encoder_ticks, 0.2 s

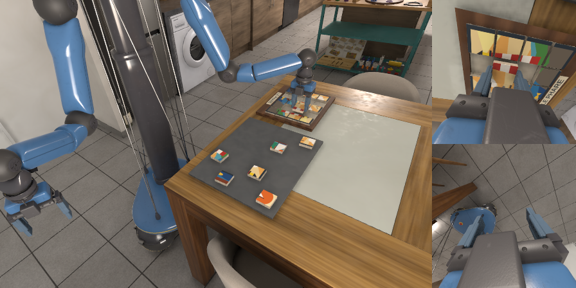R joints 33 16 99 0 -115 -33, 445 -457 855, 0 0 -100, 0 -100 0, 94. L joints 53 16 90 0 -106 -119, 352 575 806, 0 0 -100, -91 -41 0, 49. Torso joints 653. Base. Camera 1068 -208 1452, -69 33 -64, 49 87 -8
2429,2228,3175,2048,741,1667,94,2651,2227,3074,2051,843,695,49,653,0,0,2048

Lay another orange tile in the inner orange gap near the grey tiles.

2429,2227,3176,2048,741,1667,94,2651,2228,3070,2050,848,694,36,653,0,0,2048
